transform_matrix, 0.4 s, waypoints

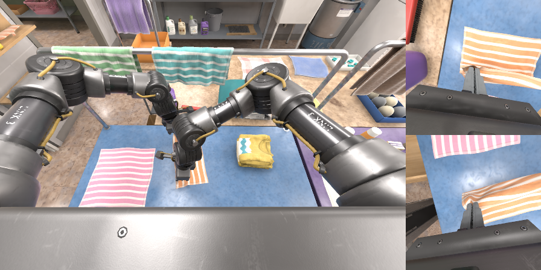R 325 96 998, 1 24 -97, 100 7 2, 2. L 534 119 998, 9 -11 -99, -99 -8 -9, 2. Base. Head 0 58. Camera 119 0 1625, 53 0 -85, 0 -100 0
right matrix: -0.077 0.997 0.006 0.325 0.969 0.073 0.236 0.096 0.235 0.023 -0.972 0.998; gripper: 0.002
left matrix: 0.069 -0.993 0.094 0.534 -0.991 -0.079 -0.106 0.119 0.113 -0.086 -0.990 0.998; gripper: 0.002
base: 0.000 0.000 0.000
head: -0.001 1.013

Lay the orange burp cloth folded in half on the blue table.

right matrix: -0.194 0.981 0.008 0.353 0.972 0.191 0.138 0.012 0.134 0.035 -0.990 0.938; gripper: 0.004
left matrix: 0.175 -0.972 0.157 0.556 -0.975 -0.193 -0.107 0.056 0.134 -0.134 -0.982 0.938; gripper: 0.004
head: 0.000 1.013
